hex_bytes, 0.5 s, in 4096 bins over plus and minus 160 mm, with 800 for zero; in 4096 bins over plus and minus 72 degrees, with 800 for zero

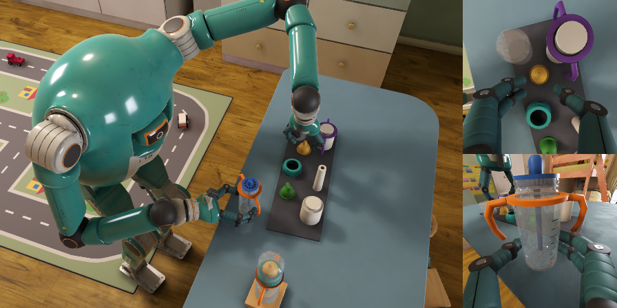R 47 1054 690, 93 22 29, 30 -1 -95, 53, tips 0 -35 146, 12 35 147, -12 34 147. L 224 1025 890, 13 96 24, 85 1 -53, 42, tips 0 30 146, 12 -29 147, -12 -29 147. Base. Camera 1893, 0 77 63, 100 0 0

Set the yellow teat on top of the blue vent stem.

800800800800800800B3980080080080080080080080080081780794E7F67F480CAA2800800800800800800800800800800800800
